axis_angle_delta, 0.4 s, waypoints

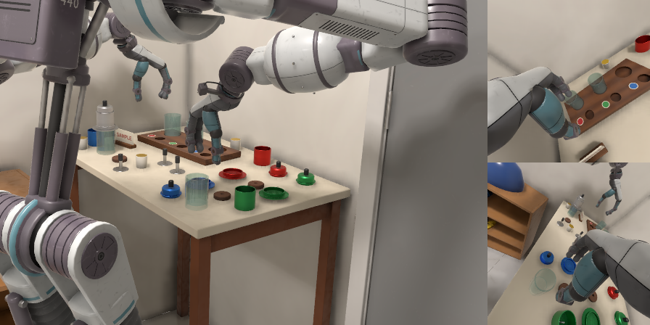R 437 21 136, 1 0 -100, 44 90 0, 84, tips 22 6 154, 34 110 155, 9 110 154. L 767 461 170, 1 1 -100, -94 34 -1, 71, tips 21 -12 154, 34 -104 155, 9 -104 155. Base. Camera -803 -813 581, 82 48 -30, 51 -86 4

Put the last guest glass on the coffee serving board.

right position: -3.2 -0.1 -1.6; rotation: 0.00 0.12 0.99 6.1; gripper: 8.4; thumb: 0.0 0.0 0.0; index: 0.0 0.0 0.0; middle: 0.0 0.0 0.0
left position: -0.2 0.6 0.1; rotation: 0.67 0.74 -0.05 0.4; gripper: 7.2; thumb: 0.0 0.0 0.0; index: 0.0 0.0 0.0; middle: 0.0 0.0 0.0
base: 0.0 0.0 0.0
